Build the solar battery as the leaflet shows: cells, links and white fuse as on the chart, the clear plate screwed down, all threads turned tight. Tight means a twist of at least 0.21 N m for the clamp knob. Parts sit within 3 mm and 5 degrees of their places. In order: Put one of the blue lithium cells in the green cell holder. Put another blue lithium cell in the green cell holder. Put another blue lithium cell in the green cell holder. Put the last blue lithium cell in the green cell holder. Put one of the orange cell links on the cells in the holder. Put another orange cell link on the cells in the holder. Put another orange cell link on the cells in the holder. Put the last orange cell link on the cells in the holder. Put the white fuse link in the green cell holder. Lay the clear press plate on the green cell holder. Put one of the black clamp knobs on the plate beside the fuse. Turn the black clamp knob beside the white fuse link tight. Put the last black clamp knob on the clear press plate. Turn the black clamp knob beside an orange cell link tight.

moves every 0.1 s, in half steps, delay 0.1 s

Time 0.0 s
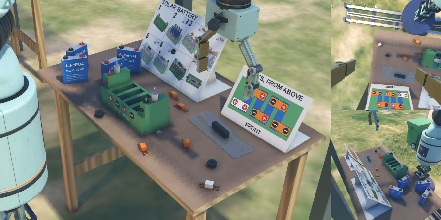C533 R544668542500600500439500579176e467494543

hold
B500502500
B500508500
B500515500
B500523500
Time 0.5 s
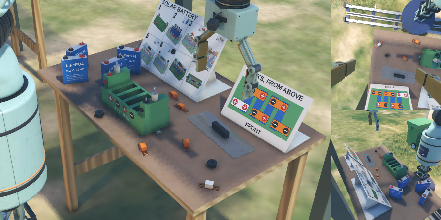C533 R543668544500600500439500579176e467494544

B500531500
B500538500
B500544500
B500549500
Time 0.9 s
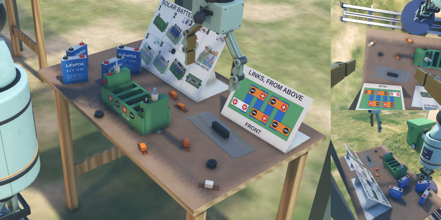C533 R534668555500600500439500579176e459494554

B500554500
B500558500
B500562500
B500564500
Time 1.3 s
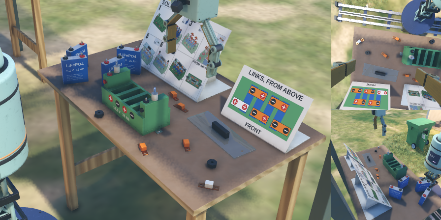C533 R519668574500600500439500579176e445494572

B500566500
B500567500
B500567500
B500566501
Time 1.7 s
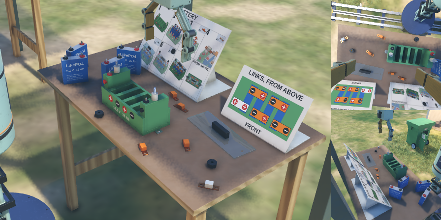C533 R502668597500600500439500579176e427494595

B500564501
B500561500
B500557500
B500552500
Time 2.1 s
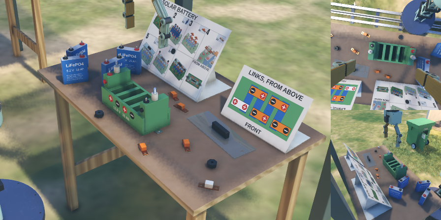C533 R485668619500600500439500579176e410494618

B500547500
B500542500
B500536500
B500529500
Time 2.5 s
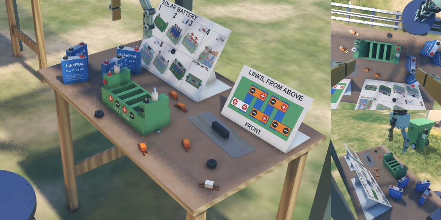C533 R473668635500600500439500579176e397494635

B500521500
B500514500
hold
hold
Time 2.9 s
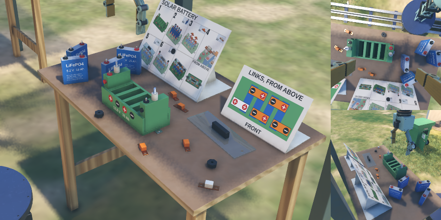C533 R467668642500600500439500579176e391494643

hold
hold
hold
hold
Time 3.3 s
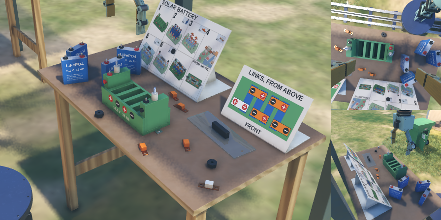C533 R468668642500600500439500579176e391494642

R499506510500496500460
R498516523500492500460
R499532544500486500460
R500544561500478500500
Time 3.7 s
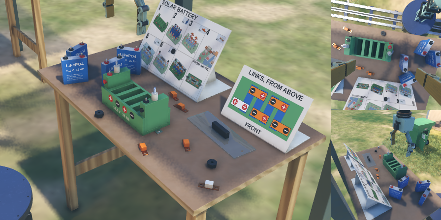C533 R468671645500600500435500576173e392495644

R499554576500474500460
R496558583501472498473
R495560587503470499500
R495560587503470499500
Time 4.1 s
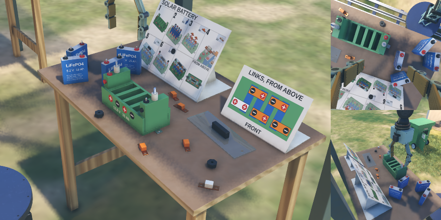C533 R467683662499600499421500562132e400500653

R499560587503470499500
R498558586504470499500
R498558586504470499500
R496558583503472499500
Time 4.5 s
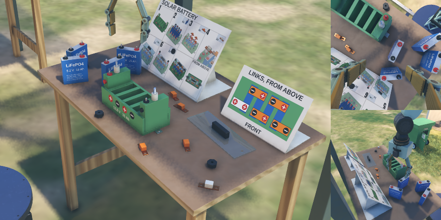C533 R467696681499600499409500542126e408509667

R498550573503476497500
R499540559505480498500
R499526538504488499500
R500516525504494499500
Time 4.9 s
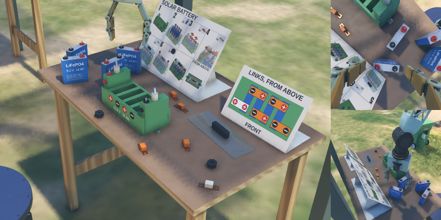C533 R467706695500600499403500526126e414517679

R500506511
R499502502
hold
hold
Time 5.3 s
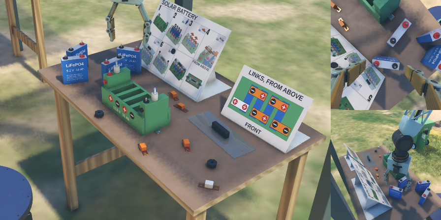C533 R467707698500600500403500524126e415518681

R501506498500498500500
R501518498
R502534501
R502546501
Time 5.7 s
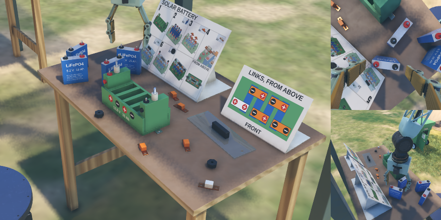C533 R467710698500600500403500523126e416520681

R500546500
R500540500
R500528500
R500520500501500498460
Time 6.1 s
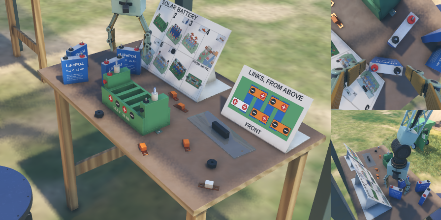C533 R467719698499600500403500523126e422526683

R500510500501500498460
R498504499500500500460
R500502500500500500460
R500500500500500500460
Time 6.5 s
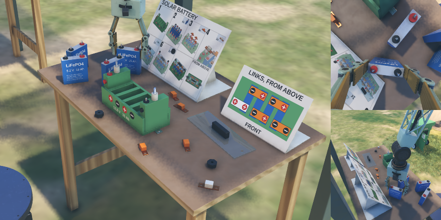C533 R467722698500600500403500523102e424529683

R500500500500500500490
R500500500500500500490
R500500500500500500490
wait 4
R500486500
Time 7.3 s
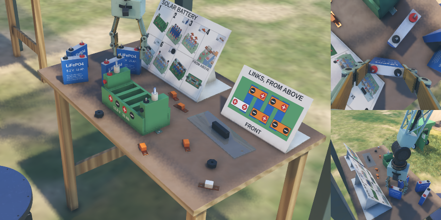C533 R467722698500600500403500523099e424529683

R500466500
R500436500500506500500
R500410500500516500500
R500394500500532500500
